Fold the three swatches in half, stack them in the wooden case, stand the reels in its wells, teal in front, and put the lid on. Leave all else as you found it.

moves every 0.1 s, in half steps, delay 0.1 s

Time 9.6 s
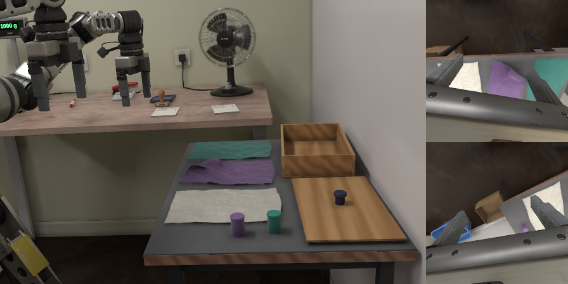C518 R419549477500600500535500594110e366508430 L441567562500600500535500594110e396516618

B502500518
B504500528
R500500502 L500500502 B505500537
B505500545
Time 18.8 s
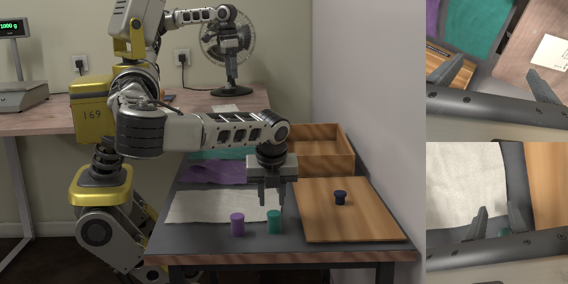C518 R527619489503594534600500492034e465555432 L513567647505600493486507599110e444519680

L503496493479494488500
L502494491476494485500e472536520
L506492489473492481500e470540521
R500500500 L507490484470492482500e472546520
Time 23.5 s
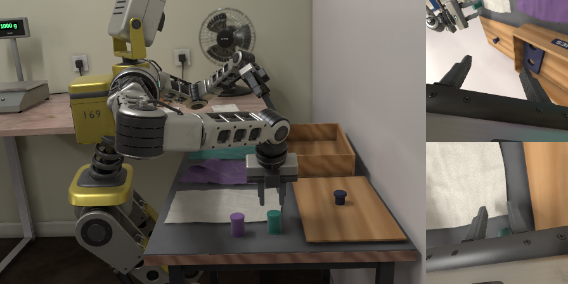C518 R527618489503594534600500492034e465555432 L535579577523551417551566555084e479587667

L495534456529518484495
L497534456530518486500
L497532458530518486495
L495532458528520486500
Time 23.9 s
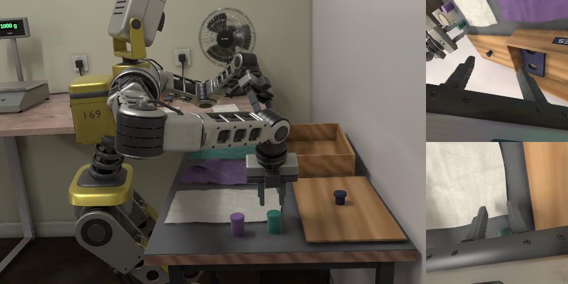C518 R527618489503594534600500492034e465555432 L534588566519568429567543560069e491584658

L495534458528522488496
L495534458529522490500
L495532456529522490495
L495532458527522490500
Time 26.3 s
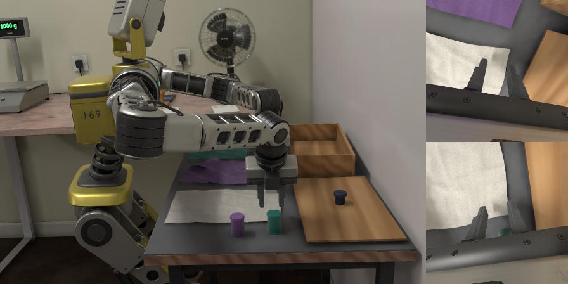C518 R526622489503594534600500492034e465555432 L529622524500600500600500492034e506570593

R498534498 L498534498
R498526498 L498526500
R500516500 L500518498
R500508500
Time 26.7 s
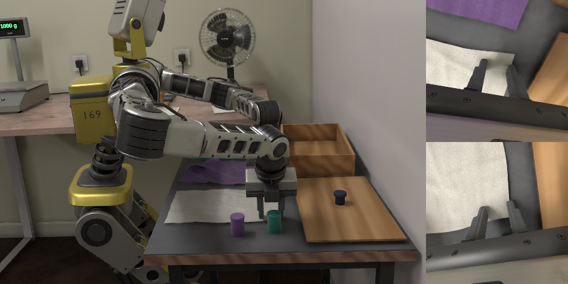C518 R526627488503594534600500492034e466555432 L529628524500600500600500492034e506573592

R500506500500500500490 L500504500500498500490
R500504500500500500490 L500504500500500500490
R500504500500500500490 L500504500500500500490
R500504500500500500490 L502504500500500500490
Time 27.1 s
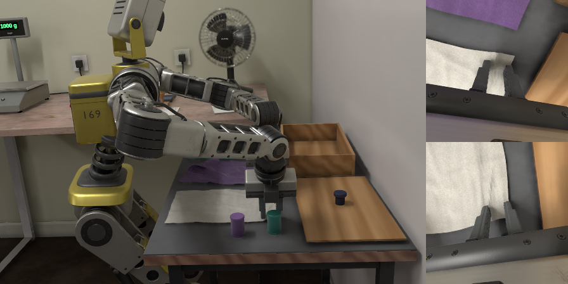C518 R526627488503594534600500492023e466555432 L529628524500600500600500492023e506573592

R500504500500500500490 L502504500500500500490
R500504500500500500493 L502504500500500500492
R500504500500502500493 L500504500500500500493
hold
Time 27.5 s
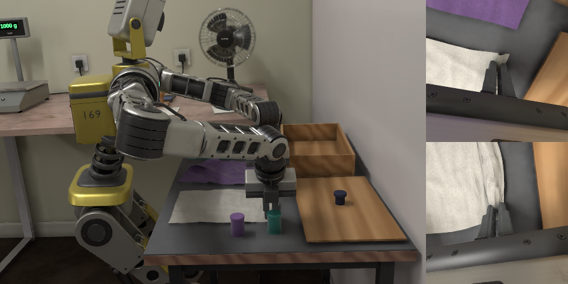C518 R526627488503594534600499492004e466555432 L529628524500600500600500492003e505573592

R500506500500500500495 L500504500500500500495
hold
hold
hold
R500482500 L502480500
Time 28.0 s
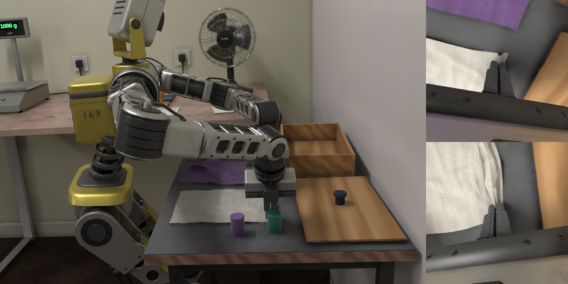C518 R526627488504594534600499492002e466555432 L529628524500600500600500492002e506573592

R500454500 L502454500500500498500
R500424500499500494500 L500424502498500492500
R500406500497502486500 L498404502499502486500
R500396500498502482500 L500396500499502484500e511438512
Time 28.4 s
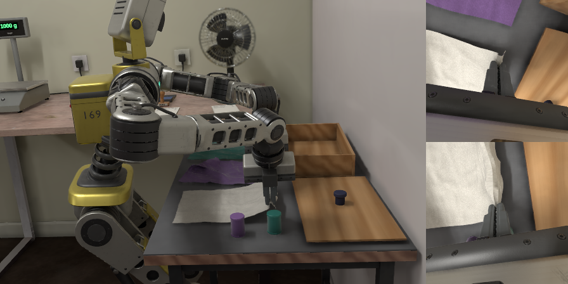C518 R526615488507594533600496491002e463556431 L529616524504600499600496492002e507569593

R500396500498502482500 L500396500498502482500e510422508
R500396502499502484500e490502500 L500394500498502482500e504418507
R500396502498502482500e498496498 L500394500498502482500e497412507
R500396500498502482500 L500394500498502482500e491406506
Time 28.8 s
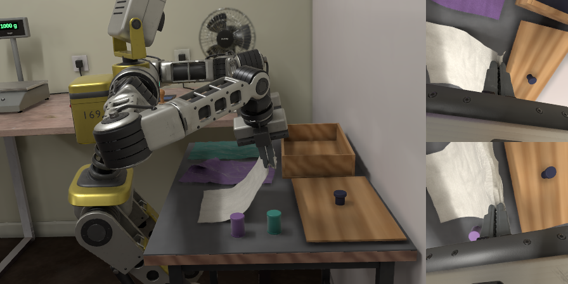C518 R526592488521593532598482489002e457558431 L529592524518598497598482490002e509553596

R498396500498502482500 L500394500498502482500e485410505
R500394502498502482500 L500394502498502482500e478412505
R503396505496502482500 L503396505498502482500e475416507
R507402521497502484500 L506398519498502482500e477432519
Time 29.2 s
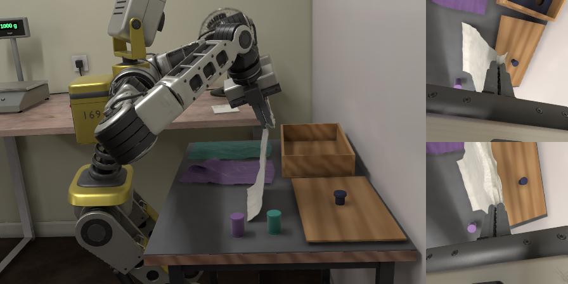C518 R526565489535589529594467488002e460553431 L529566525533594496594467489002e504529597

R513410540499502484500 L512408538499502484500e485450536
R520430565499502488500 L522430565500502490500
R526454584500500492500 L529454586499502494500
R531478598 L531478598499500496500
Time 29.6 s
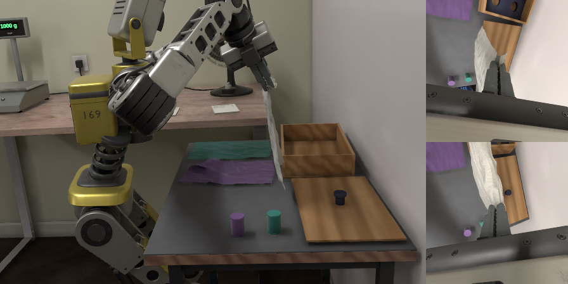C518 R529550499543586528590459487002e468544434 L532550535541591494590459488002e502521605

R532492602500500498500 L532492602
R530496600e560436551 L533498599
R530498600e555440556 L533500599
R531496600e557446566 L532498602
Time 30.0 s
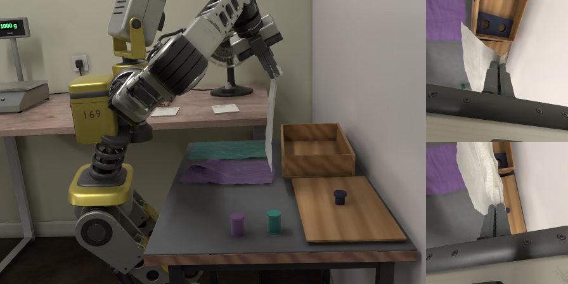C518 R536548524544585528590458488002e485526447 L540548560542591494590458488002e503524629

R532498602e556452572 L532498602
R530498602 L531498600
R530498600 L531498600e476514571
R530496600 L531498600
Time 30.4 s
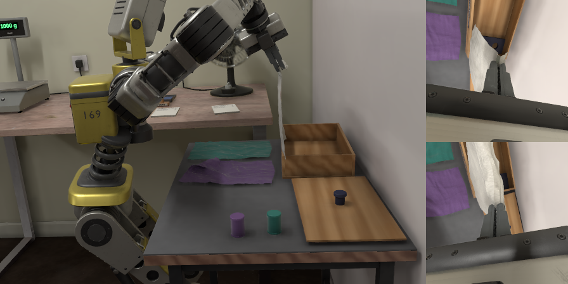C518 R543548547544586528590458488002e498516465 L547548582542591494590458488002e499528646

R530496600 L531498600
R531498600 L534498601
R535498599 L535498599
R544504591501500496500 L546504592499500496500
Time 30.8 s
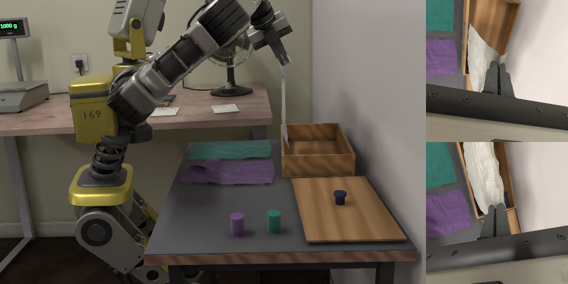C518 R549547567544586528590458488002e504513480 L553548602541591494590458488002e495532656

R559510577501500494500e522502583 L562512579501500494500
R579522545500500492500 L579524546500500492500
R591534513499500488500 L591534515500500490500
R587544494500500490500 L585544494500500490500
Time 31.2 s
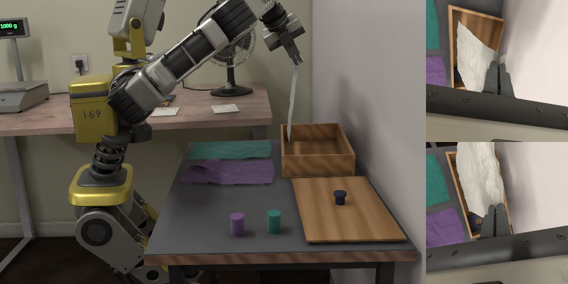C518 R566552581548583528587453488002e511515500 L571553616546589493588453488002e495537658

R575548488498500492500 L571548489500500492500
R557552488 L555550490499500494500
R537554492 L537554492
R502554498500500502500 L502556498500498502500
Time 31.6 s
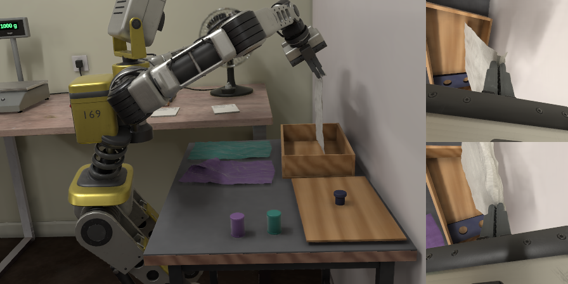C518 R578562579551582527586450489002e515521501 L583562615549587493586450488002e499541654

R468554503501500506500 L468554503501500506500
R446556505502500508500 L446554505502500508500
R438560507503500512500 L438560507501500512500
R436566507501500516500e502508491 L434566508501500516500
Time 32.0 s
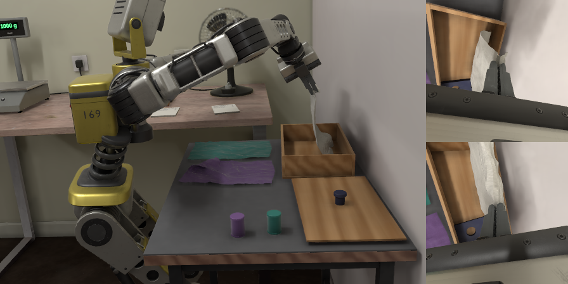C518 R569576580546584528589456488002e517526498 L573576616544590494589456488002e495549661

R436568507502500518500 L435568510502500518500
R437568509502500518500 L437570509502500518500e477522527
R438568507501500516500 L439568509502500518500e477516525
R448558507501500514500 L448556507503500514500
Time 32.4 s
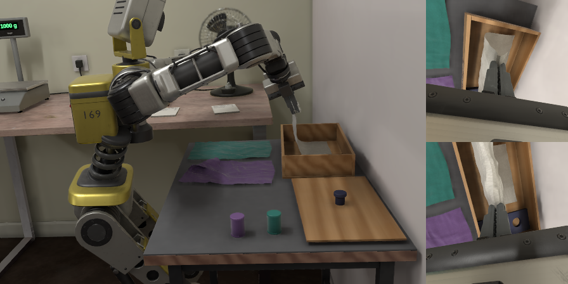C518 R556589582536589529593466487002e518528497 L561590617534594496593466487002e491554666

R462540506502500510500 L460542504502500510500
R480522502501500506500 L480522502501500506500
R494508499
L500500500
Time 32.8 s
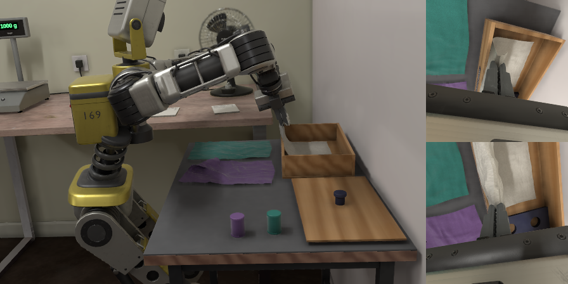C518 R549597583530590530595472487002e519531497 L554597618528596497595472487002e488556670

hold
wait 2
R518510498 L518512500
R538522498 L538524498
R558538496 L556538496
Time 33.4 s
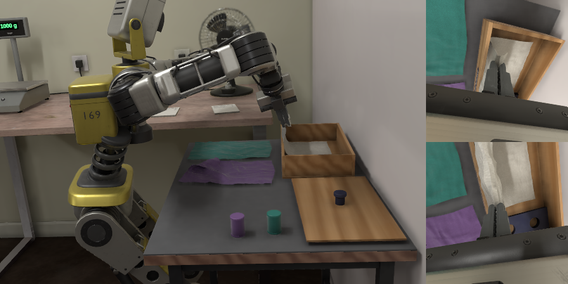C518 R553599582530590530595472487002e520534498 L558600618527596497595472487002e490558668

R568546494 L567544496500500500500
R570550493500502502500 L570548493500500502500
R570550493 L568550494
R566548492 L564550494
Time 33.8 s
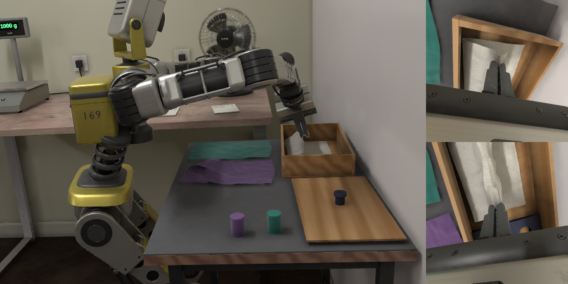C518 R569610581529591530595474486002e522544501 L573610617526597497596474487002e498562657

R560548493 L560548493500500500500
R556546492500500500500 L554546493
R548542494 L548544494
R540536496 L540536496
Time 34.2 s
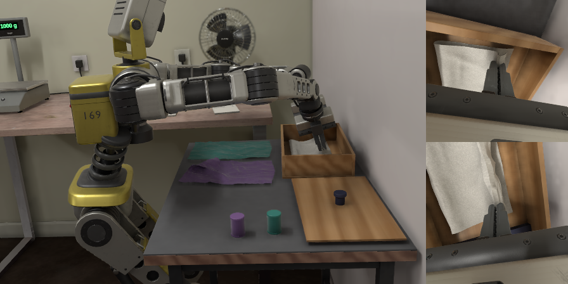C518 R581620580529591530596474486002e523554506 L585621615525597496596475487002e504566645

R530530496500500500516 L530530498500500498516
R516518497 L518516498
L506504499
hold
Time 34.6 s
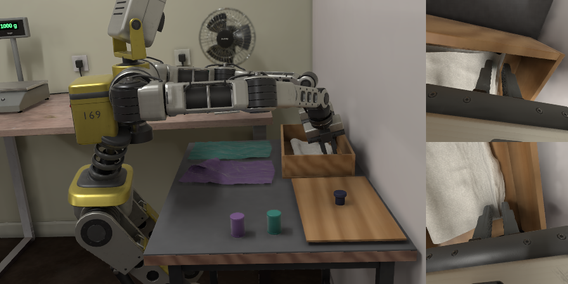C518 R585624579529591530596474486018e523558509 L589625615526597496596474487018e506568639

hold
hold
R502502500
hold
L502502500
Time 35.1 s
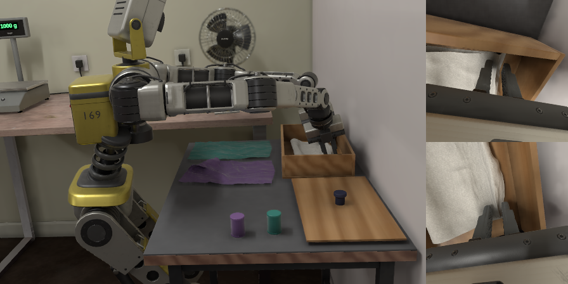C518 R585624579529591530596474486018e523558509 L589625615526596496596474487018e506568640

hold
L502502498
hold
L502502500
R500498500 L502498500
R500480500 L502478500
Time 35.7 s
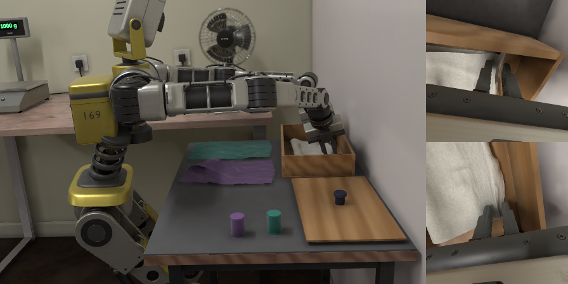C518 R585624579529591530596474486018e523557509 L589625615526597496596474487018e506568639

R500454500 L500454500
R500426500 L500424500e505460505
R496416499 L495412497500500502500e499450506
R472428483501500504500 L472424483501500504500
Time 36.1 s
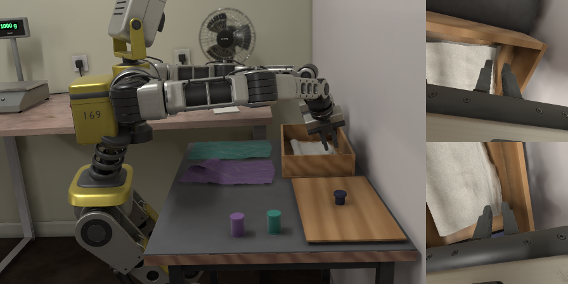C518 R585615579529591530596474486018e523552508 L589615615526596496596474487018e507563640

R446450467502498508505 L444450467502500508505
R424476453502498510500e489462421 L424476453503500512500
R415496447503500512500 L415494447501498512500
R411506445501500514500 L411504445501498512500
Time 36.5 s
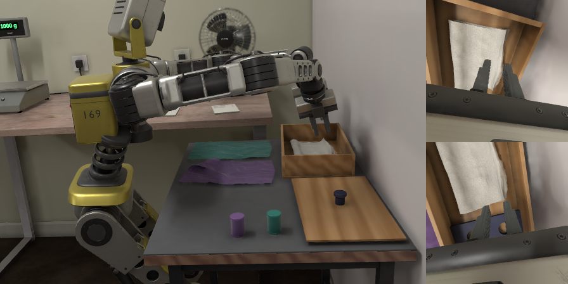C518 R572603571524592531597479487023e521542491 L576603607520598498597480487023e504557647

R411506445501498514506 L411506445501498514506
R410506443501498514500 L410506443501500514500e499498504
R410508443501498514505 L412508443501500514505
R411516445501498514500e469502433 L413516445501498514500
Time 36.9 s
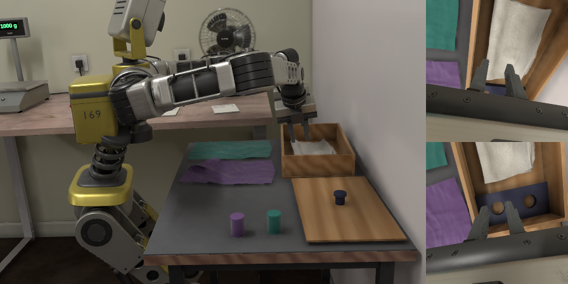C518 R553604559515593532599489487034e515540474 L557604594511599499599489487034e503558649

R415526449501500512500e468504437 L415528447501498512500
R425546455503500512500e473516449 L427548454502500510500
R439558462502498510500 L439562462502500510500
R458554474499498506500 L459556472500500508500
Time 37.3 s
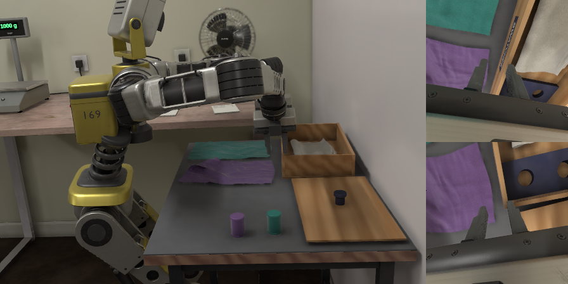C518 R536611548507594534599497488034e509543462 L540611584503600500599497488034e504563647

R465556479496500509500 L476546483
R488530492 L488526492
hold
hold
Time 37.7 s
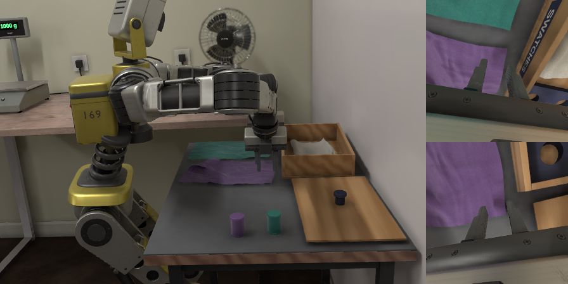C518 R530619545504594534599500488034e508546460 L534620581500600500599500488034e504567646

hold
hold
hold
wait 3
R498514498 L498514500
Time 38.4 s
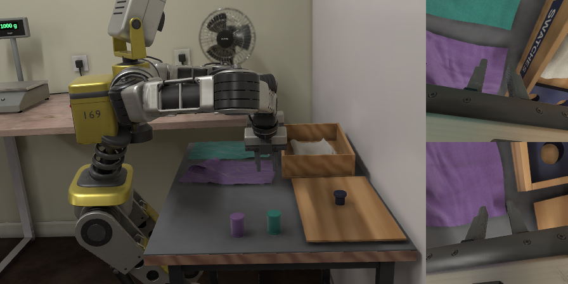C518 R530619545504594533599500488034e508546461 L535620581500600500599500488034e504566646

R498528498 L498528500
R496536499 L498534498
R498534498 L498532498
R498526498 L498526500
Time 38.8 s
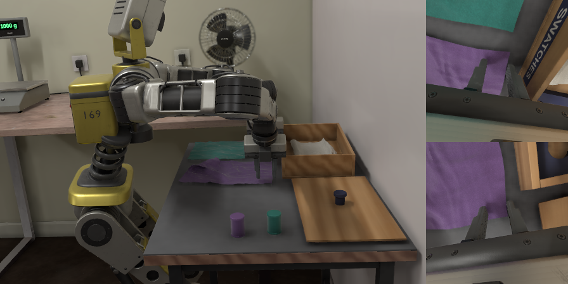C518 R530626545504594533599500488034e509549461 L534626580500600500599500488034e503570646

R500516500 L500518500
R500508500
R500506500500498500490 L500504500500498502490
R500506500500498500490 L500504500500498502490
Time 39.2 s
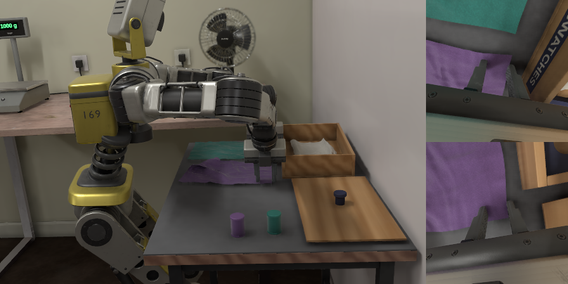C518 R530627545504594534599500488034e509550461 L534628580500600500599500489029e503571646

R502506500500500500490 L500504500500500500490
R502506500500502500490 L500504500500500500490
R502506500500500500490 L500504500500500500493
R502506500500500500500
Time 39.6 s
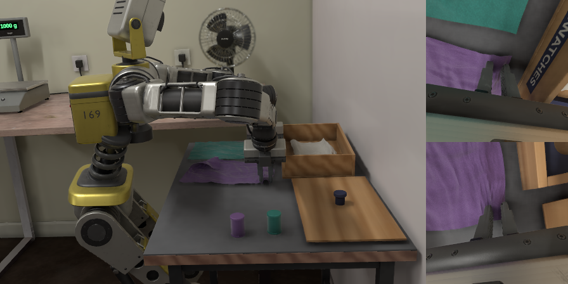C518 R530627545504594534599500489010e509550461 L534628580500600500599500489006e503571646

R500506498500500500495 L500504502500500500495
R500506498500500500495
hold
hold
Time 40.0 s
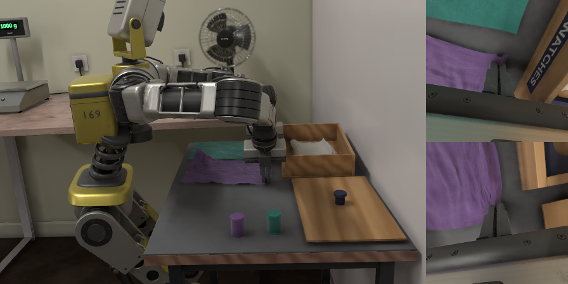C518 R530627545505594535599499489003e509550461 L534628580500600500599500489002e503571646

hold
hold
R500482498 L502478502
R500454498498502500500e493470495 L502450500500500498500
R500422500498502492500 L500420500500502492500
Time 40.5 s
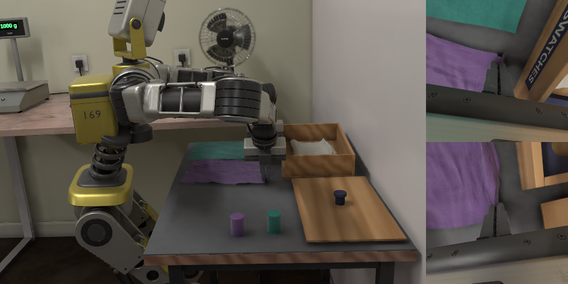C518 R530624545504594534599500488002e508550460 L534625580500600500599500489002e503570646

R500402500497500486500 L498402500499502486500
R500394500496500482500 L500392500498500482500e499440515
R500392500498500482500 L500392500498500482500
R500392500498500482500 L500392500498502482500
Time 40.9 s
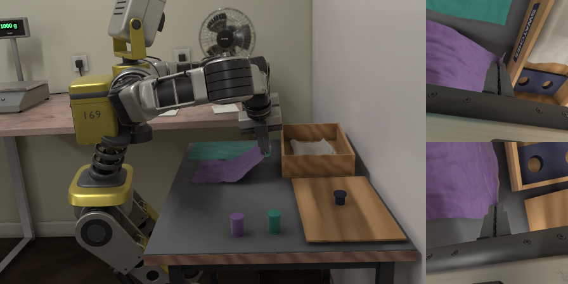C518 R530600545517593533598487488002e503537457 L534600580513599498598487488002e503557649

R500394500496502482500 L500392500496502482500
R500394502496502480500e478448501 L500392500496500482500
R500392502498500480500e476448503 L502392502498500482500e488428503
R500392502498500482500e477452505 L502390502498502482500e482418504
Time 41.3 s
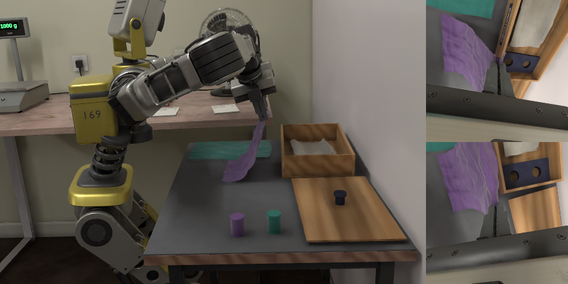C518 R530576545531590531595472488002e498526457 L534576581527596496596473488002e502544649

R504394507496502482500 L506392507498502482500e480432504
R516400525497502484500 L515400523498500482500e472440514
R528412543499500486500 L528412543499500484500e465448526
R542436565498500490500 L542436565497500488500e467474536
